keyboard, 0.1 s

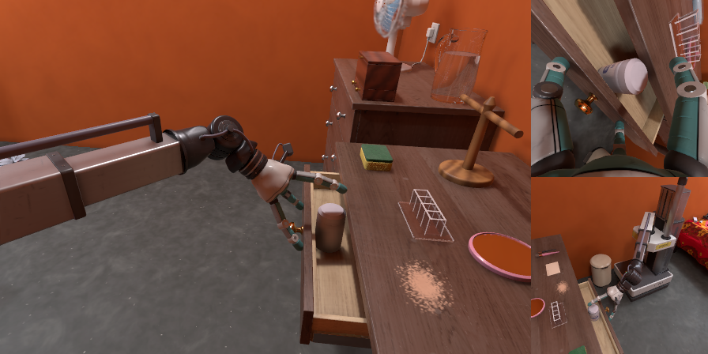R 109 410 591, 77 63 -8, 23 -39 -89, 142, tips 0 -82 147, 71 41 147, -71 41 147. Camera 388, 1 48 87, 100 -2 0

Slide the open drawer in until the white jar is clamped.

> d1 r1 x9
